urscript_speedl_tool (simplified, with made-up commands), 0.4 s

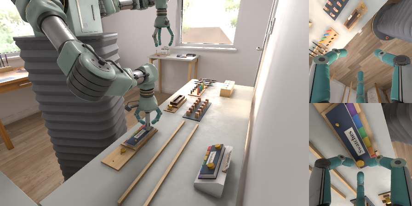R -39 414 638, -1 100 0, -2 0 100, 34, tips 0 -25 132, 22 12 132, -22 13 133. L 43 106 1059, 1 100 0, -71 0 -70, 75, tips 0 46 146, 39 -23 146, -39 -23 146. Base. Camera 460, -1 43 90, 100 3 0

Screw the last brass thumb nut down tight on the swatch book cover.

right: speedl(in_tool([0.054, -0.060, -0.004, 0.02, 0.00, -1.88]), a=5)
right: rq_move(195)
right: set_thumb([0.000, 0.000, 0.000])
right: set_index([0.000, 0.000, 0.000])
right: set_middle([0.000, 0.000, 0.000])
left: speedl(in_tool([0.000, 0.000, 0.000, 0.00, 0.00, 0.00]), a=5)
left: rq_move(121)
left: set_thumb([0.000, 0.000, 0.000])
left: set_index([0.000, 0.000, 0.000])
left: set_middle([0.000, 0.000, 0.000])
set_base([0.000, 0.000, 0.000])
